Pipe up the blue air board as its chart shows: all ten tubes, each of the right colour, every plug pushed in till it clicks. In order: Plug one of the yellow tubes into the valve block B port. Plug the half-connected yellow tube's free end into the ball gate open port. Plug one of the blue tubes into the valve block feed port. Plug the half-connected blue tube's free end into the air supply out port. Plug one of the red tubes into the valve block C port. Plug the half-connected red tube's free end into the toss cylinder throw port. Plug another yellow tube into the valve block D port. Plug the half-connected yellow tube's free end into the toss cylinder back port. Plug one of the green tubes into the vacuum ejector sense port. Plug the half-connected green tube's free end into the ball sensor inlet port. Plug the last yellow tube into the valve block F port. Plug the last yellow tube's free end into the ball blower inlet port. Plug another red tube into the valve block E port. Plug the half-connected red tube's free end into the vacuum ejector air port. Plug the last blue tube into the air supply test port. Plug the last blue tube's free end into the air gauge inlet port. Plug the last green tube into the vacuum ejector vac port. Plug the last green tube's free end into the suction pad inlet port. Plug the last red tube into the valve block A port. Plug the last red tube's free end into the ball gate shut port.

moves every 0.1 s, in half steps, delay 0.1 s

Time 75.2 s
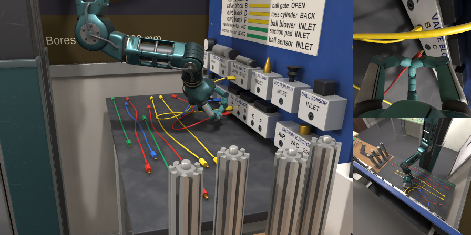C520 R538583489564574521562467429000t500490637i505503635m491505638e448518468

Ri486492487
R504498502
R517494508498506502500
R527492511498512504500
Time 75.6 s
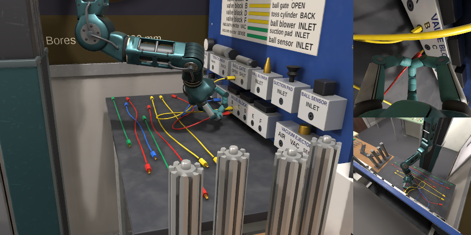C520 R539583490564575519561467428000t500490638i505503635m491505638e449518468

R521498506
R514506499
R511510495
R508508497500500498500
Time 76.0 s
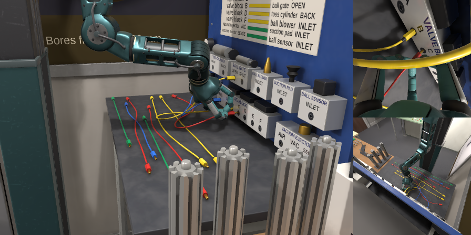C520 R543583490563576516558467426000t500490638i505503635m491505638e452518468

R506500501503500490500
R506494505504500482500
R510492505504500478500
R514494503504500480500t500517487i484491485m520488480
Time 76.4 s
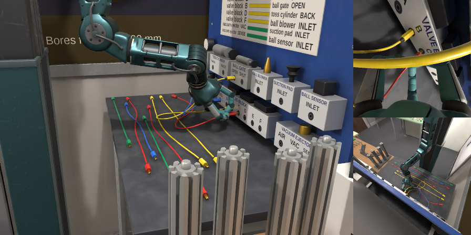C520 R544583490570569518555463425000t500490637i505503635m491505638e449518468

R514496501503500486500t500518485i482490483m522487478
Rt500520483i481489480m524486475
Ri480489479m524486474
hold
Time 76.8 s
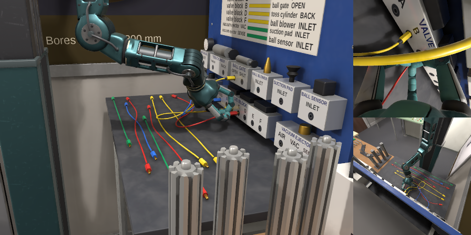C520 R544583490574565519553462424000t500490638i505503635m491505638e448518468

R512498501
R518496504
R523494506
R529494507
R534494506
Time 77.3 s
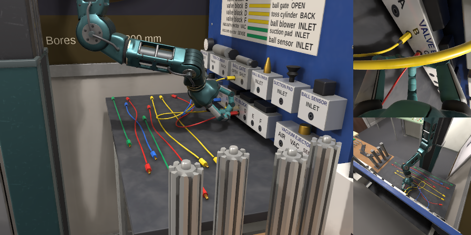C520 R545583491574565519553462424000t500491637i505503635m491505638e450518468

R530496505
R525494507
hold
hold
R514498503500500498500t500519484i481489481m523486476
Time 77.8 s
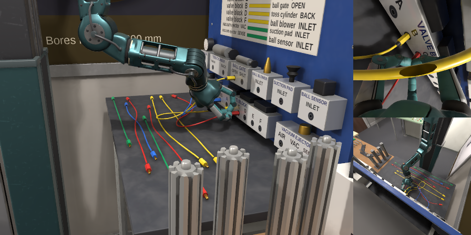C520 R546583491573565519553462424000t500490637i505503634m491505638e451518468

R504498500t500511490i489494489m515491485
R500500500498498500500t500498497i503502498m502499495
R500498500t500491499i511506502m493504499
R494490499500500500500t500490500i511507503m492505499
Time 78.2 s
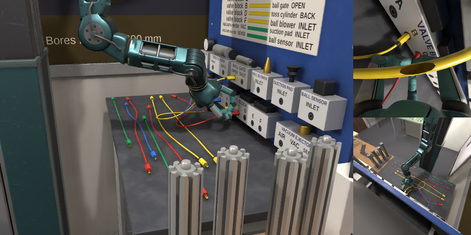C520 R546583491573565519554461425002t500489636i506503633m491505636e450518468

R486484497t500491501m491505500
R477478494t500497500m496502500
R469472491i502501500
R465456490498494502500t500501500
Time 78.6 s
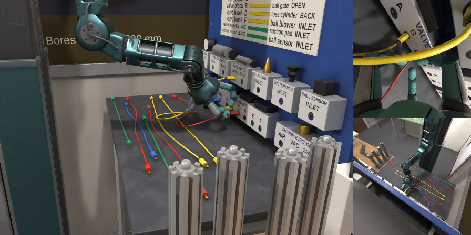C520 R543579490574565519554462425022t500480636i516509637m483510636e444518468

R467436492496488502500
R480414498494480501500m501500501
R495404508494474501500
R506406521494468501500
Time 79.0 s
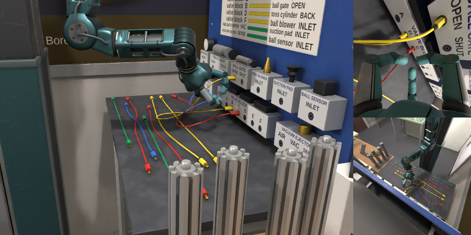C520 R537564489570567525562460432022t500481636i516509636m483510636e442518468

R507418533494464499500
R495442548496462500500
R482466558500462500500
R471490569502462500500
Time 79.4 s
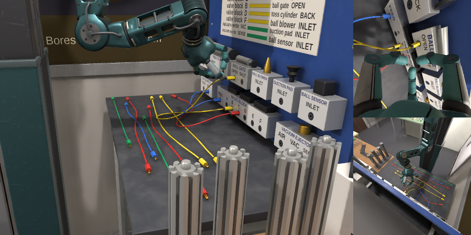C520 R536549498562568539577458451021t500481636i516510636m484510637e450518468

R464506577502464500500
R459518584502464502500
R459522586502462504500
R459524588502462504500
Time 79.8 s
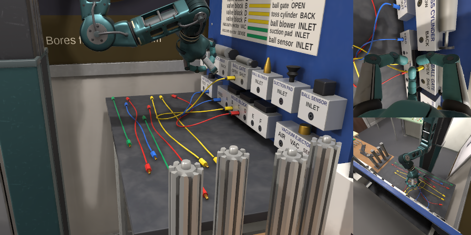C520 R528551515549568555587459473021t500481636i516510636m484510637e452518468

R458524590500464504500
R460522590497464506500
R460520590495462506500
R463520589493462505500
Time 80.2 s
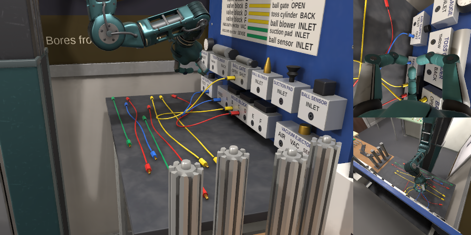C520 R519556534531570565592462497021t500481636i516510636m484510637e458518471

R465518587493464505500
R467516585493464505500
R470514579494464503500
R475512568494468503500
